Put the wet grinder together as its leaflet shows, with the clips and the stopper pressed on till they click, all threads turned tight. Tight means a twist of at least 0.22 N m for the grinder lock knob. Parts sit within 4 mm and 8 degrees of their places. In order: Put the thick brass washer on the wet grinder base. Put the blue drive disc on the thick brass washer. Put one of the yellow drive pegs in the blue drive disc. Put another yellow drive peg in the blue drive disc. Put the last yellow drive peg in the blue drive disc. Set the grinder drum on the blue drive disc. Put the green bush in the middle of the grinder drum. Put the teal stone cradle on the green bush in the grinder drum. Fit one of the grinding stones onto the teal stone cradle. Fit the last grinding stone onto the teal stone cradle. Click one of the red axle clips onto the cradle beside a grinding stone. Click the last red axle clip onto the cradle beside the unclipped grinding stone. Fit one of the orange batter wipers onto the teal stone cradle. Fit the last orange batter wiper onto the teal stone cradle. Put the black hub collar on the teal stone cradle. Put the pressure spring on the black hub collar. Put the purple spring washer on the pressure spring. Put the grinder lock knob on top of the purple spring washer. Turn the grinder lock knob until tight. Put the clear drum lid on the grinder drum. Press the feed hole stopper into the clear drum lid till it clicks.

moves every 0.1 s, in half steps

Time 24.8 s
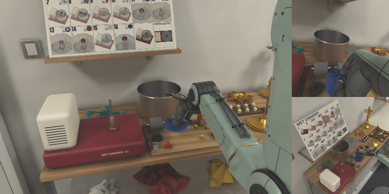C525 R523611438464592516533496594012t522533629i523576631m508552578r487549571e556574315

R432426497501514503500m500501497r500501497
R432428501502516501500
R430430505500516500500
R428430508499516502500t500505497m500501499r500502499
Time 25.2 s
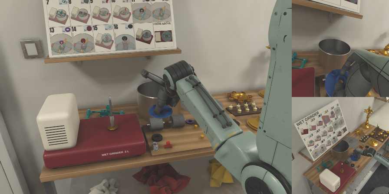C525 R508595439466592522545495589012t522533629i523576631m508553576r487550568e556575324

R427432512499518502500
R426434514499518502500
R421440511499518502500
R416446508500520500500
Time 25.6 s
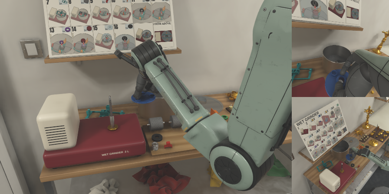C525 R491581441469591527558496581013t522534629i523576631m508554575r487552568e546574340

R410454502498522499500
R407466496497522501500
R407482488497520501500
R411496482497520498500
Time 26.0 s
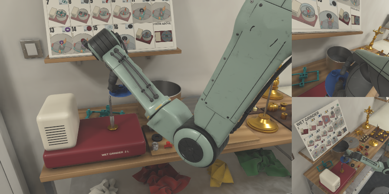C525 R471575440474592531571496570013t522534629i523576631m508554575r487552568e528570351

R430504481498516499500
R451506485497510501500
R476504493
hold
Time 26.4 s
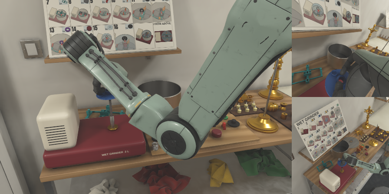C525 R462576437477592532576497565013t522534629i523576631m508554575r487552568e518566354

hold
hold
R500512500499498502500
R502524501496496502500
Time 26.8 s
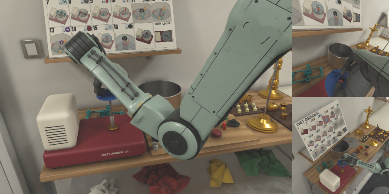C525 R462578437476592531575498566013t522534629i523576631m508554575r487552568e519566354

R503532502
R502538501
R500546500
R500552500
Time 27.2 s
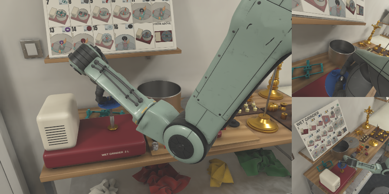C525 R462587437475592529575499566013t522534629i523576631m508554575r487552568e522568352

R501556498
R501558498
R500556500
R500558500
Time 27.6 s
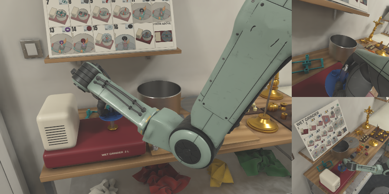C525 R462600437475592529575499566013t522534629i523576631m508554575r487552568e525569350

R500558500
R500554500
R501542498
R501528498
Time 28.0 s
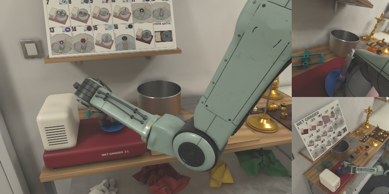C525 R462611437475592529575499566013t522534629i523576631m508554575r487552568e527570349

R501514498
hold
R500500500
hold
Rt500503498i501495498
Rt500501499i500498499
Rt500499500i500501500
hold
Rt500498500i500501500
Rt500497500i499504500m500499505r500498504
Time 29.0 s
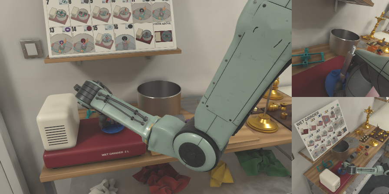C525 R462613437475592529575499566014t522532629i523577631m508554575r487552568e527570348

Rt500494500i499507500m500499507r500499506
Rt500496500i499507500m500500507r500499506
Rm500500507r500499506
Rm500500506r500498505
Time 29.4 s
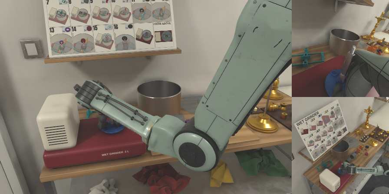C525 R462613437475592529575499566022t522527629i522585631m508553584r487550575e527570348

R502496501m500499505r500498505
R504482500m500499503
R512468496
R534474490501502498500m500500501
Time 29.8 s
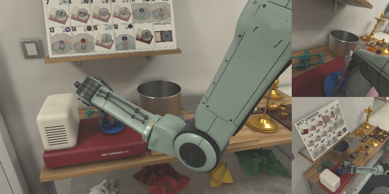C525 R464609437475592529575499566022t522527629i522585631m508552589r487548580e528570348

R559490487499504497500
R581498481498504499500
R588500478498504499500
R573500483498504499500
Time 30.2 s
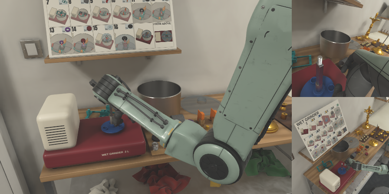C525 R480607433477593529577499564022t522527629i522585631m508552589r487548580e539574342

R549500488
R525502494501502498500
R505502499501502498500
hold
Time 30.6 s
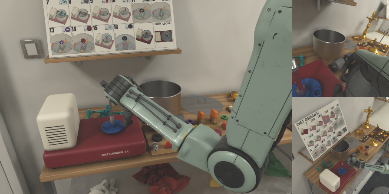C525 R487607431478593530577499563022t522527629i522585631m508552589r487548580e544574338

hold
hold
Rt500498504i499504506
Rt500488514i497516516
Rt501472519i497530518
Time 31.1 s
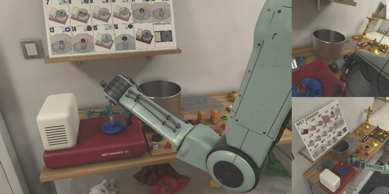C525 R487607431478593530577498563029t522523635i521592639m508552589r487548580e543574339

Rt498467513i499532509
Rt498475504
Rt497488499i501508498
Rt498494499
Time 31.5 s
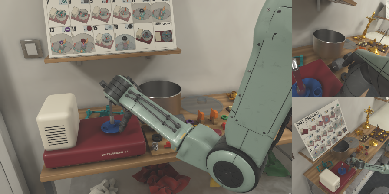C525 R487608431478593530578498563079t520490648i520624648m508552589r487548580e543574339

Rt499497499
Ri500501500
hold
hold
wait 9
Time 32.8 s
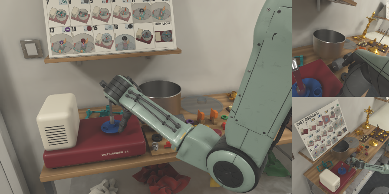C525 R487608431478593530578498563083t519487647i520625648m508552589r487548580e543574339

R523502504498504499500t500508502i500491502
R547504512497508498500t500511502i500488502
R561506518495508497500t500513501i500486501
R565506520495510497500t500511500i500489500
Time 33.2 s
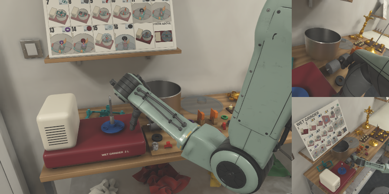C525 R497609434481594528581499559062t520500649i520611650m508552589r487548580e545575338

R568508519497512498500t500509500i500490500
R568508519497510498500t500509500i500490500
R568508519495510497500t500510500i500489500
R567508521495512497500t500510500i500489500
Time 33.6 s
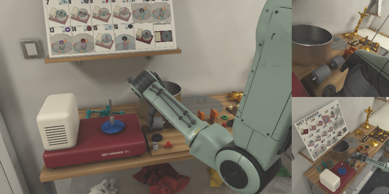C525 R513611439484595525585500552044t520512649i520597650m508552589r487548580e548575337

R567510521497510498500t500509500i500489500
R565510520497510498500t500509500i500489500
R568510519495512497500t500509500i500489500
R567510521497512498500t500510500i501489500
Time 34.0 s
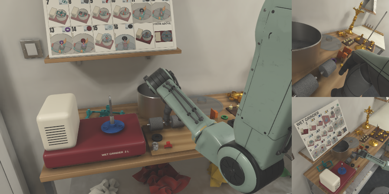C525 R528613443487596523589501545026t519523649i520584650m508552589r487548580e549575338

R565510520497510498500t500510500i500495500
R565510520497510498500t500511500i500495500
R568512519495510497500t500501499
R567514517496510495500t500504498i501491498m500500498r500500498
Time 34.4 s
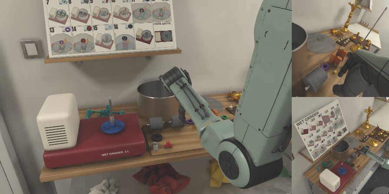C525 R543616448489597520592502538014t519532649i520577650m508552589r487548580e550575340

R565514516498510496500t500502500i500498500m500500501r500501500
R565516516498510496500m500500501r500500501
R566516514497510493500t500502501m500500501r500500501
R565518513497510493500t500502499i500498499
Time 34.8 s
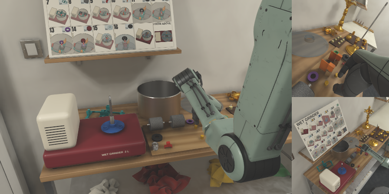C525 R558619451494598518595500531010t520535649i521576650m508552590r487548580e550574343

R556516512499508495500t500502500i500501500
R543514507499508495500i500501500
R523508504
hold
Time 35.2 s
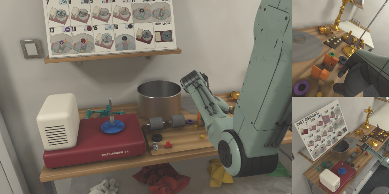C525 R566622452497598517596498527009t520536649i521576650m508552590r487548580e551574345

hold
hold
R497514510
R494528518
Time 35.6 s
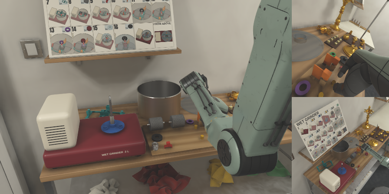C525 R565624454497598517596498527009t520536649i521576650m508552590r487548580e551574346

R495532516
R499528506
R500514500
hold
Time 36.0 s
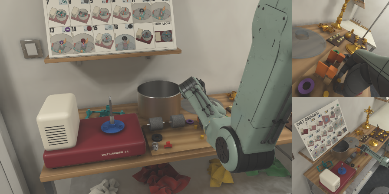C525 R565629455497598517596498527009t520536649i521576650m508552590r487548580e550574348

hold
Rt500502500i500499500
Rt499505500i500496500
Rt499505500
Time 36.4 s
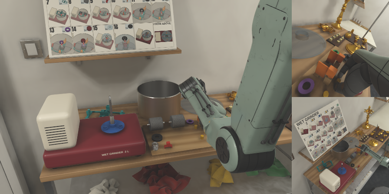C525 R565629455497598517596498527004t519539649i521574650m508552590r487548580e551574348

Rt500505500i501496500
Rt500505500i500495500
Rt500501500i500499500
Rt501504498i501496498m500500499r500500499
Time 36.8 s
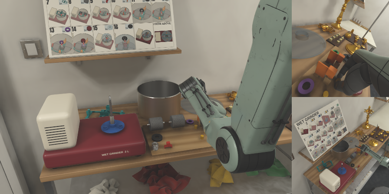C525 R565629455497598518596498527001t519541649i521572651m508552590r487548580e551574348

Rt501506498i501494498m500499496r500500496
R498498499
R493480496500498500500t501507498m500500496r500500496
R484464492499494502500i501494498m500500496r500500497
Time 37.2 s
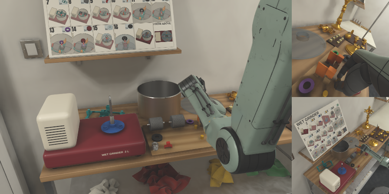C525 R564626455497598518596498528000t520543649i521571650m508552585r487549575e550574347

R458466480498484503500m500500496r500500497
R432474469498476503500m500500496r500500497
R414476469500470504500m500500496r500501497
R404474473500466504500
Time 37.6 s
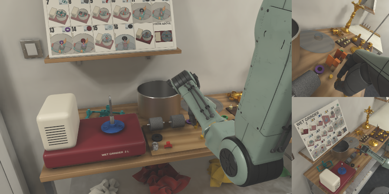C525 R548619449491598516589500546000t520543648i522571650m508552580r487549571e550575340

R401472478498466503500m500501498r500501498
R401472483498464503500
R401472487499464502500
R399472489499466502500
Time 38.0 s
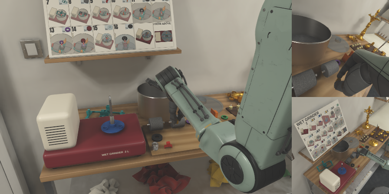C525 R526613445487598512574501568000t520543648i522571650m508553578r487550570e550575338

R399470489501466503500
R399472489501464503500
R398474488501464503500
R399478486499466502500
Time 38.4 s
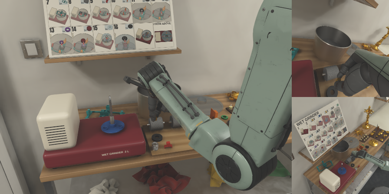C525 R503607442484598509553501585000t520543648i522571650m508553578r487550570e547575340

R398482483500468500500
R397486481502468501500m500501499r500501499
R399492474503470499500
R404496473503472499500
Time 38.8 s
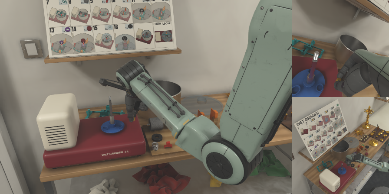C525 R481604437484598507532499595001t520543648i522571650m508554578r487551569e542574343

R423502477502478501500
R447504483502486501500
R473502491502492501500
hold
